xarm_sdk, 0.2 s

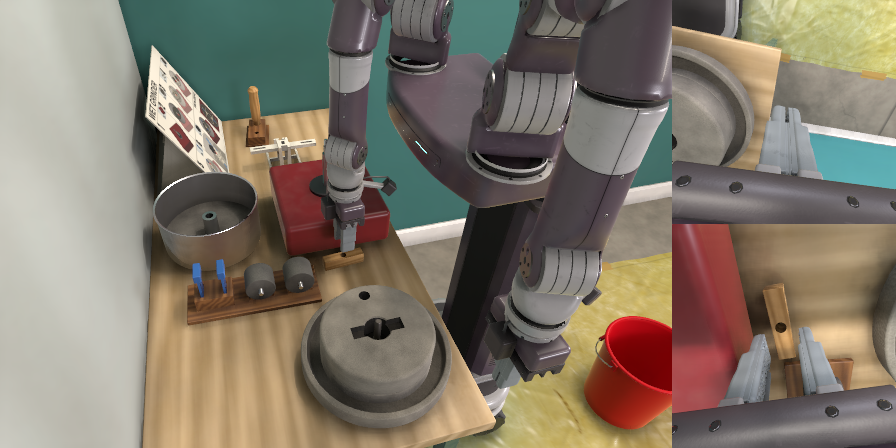R 273 18 816, 0 0 -100, -7 100 0, 30. L 164 442 923, 0 0 -100, 0 100 0, 1. Base. Camera 478 709 1499, -20 -72 -66, -97 26 0
right.set_servo_cartesian([273.0, 18.5, 816.3, 179.9, 0.2, -175.9])
right.set_gripper_position(271)
left.set_servo_cartesian([163.9, 442.5, 922.5, -179.7, 0.0, -179.9])
left.set_gripper_position(13)
base.move(0.0, 0.0, 0.0)

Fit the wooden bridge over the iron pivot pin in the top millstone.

right.set_servo_cartesian([272.9, 18.0, 809.1, 179.5, 0.3, -175.9])
left.set_servo_cartesian([163.8, 442.3, 922.6, -179.8, 0.0, -179.9])
left.set_gripper_position(52)
